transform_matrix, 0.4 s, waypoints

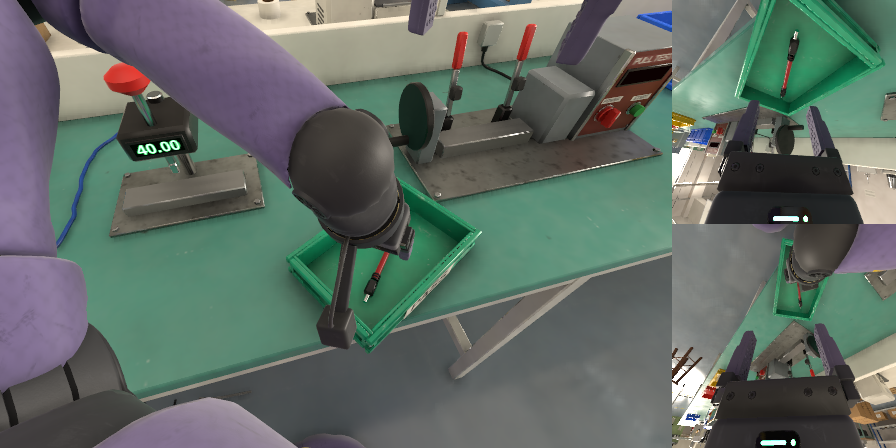R 322 59 363, 0 0 -100, 0 100 0, 68. L 321 102 135, 41 -5 -91, -8 99 -9, 55. Camera 120 40 421, 54 31 -78, 50 -87 0
right matrix: -1.000 -0.001 -0.002 0.322 -0.001 1.000 -0.001 0.059 0.002 -0.001 -1.000 0.363; gripper: 0.068
left matrix: -0.909 -0.084 0.408 0.321 -0.113 0.992 -0.048 0.102 -0.401 -0.089 -0.912 0.135; gripper: 0.055

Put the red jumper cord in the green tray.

done
